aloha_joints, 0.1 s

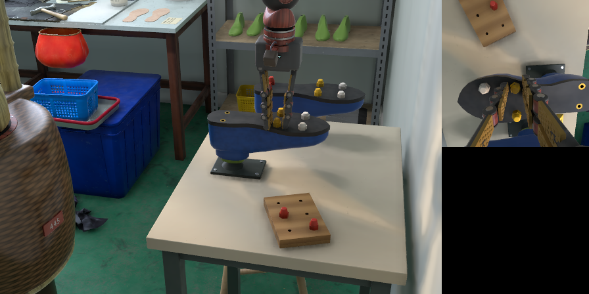R joints -34 26 27 80 0 46 -65, 559 353 156, 0 0 -100, -99 -16 0, 25. Torso joints 261. Camera 907 -718 697, -36 80 -48, 92 40 -3
[-0.588, 0.460, 0.471, 1.404, -0.001, 0.807, -1.140, 0.19, 0.261]

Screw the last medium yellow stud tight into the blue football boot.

[-0.588, 0.459, 0.471, 1.404, -0.003, 0.807, -1.251, 0.19, 0.261]
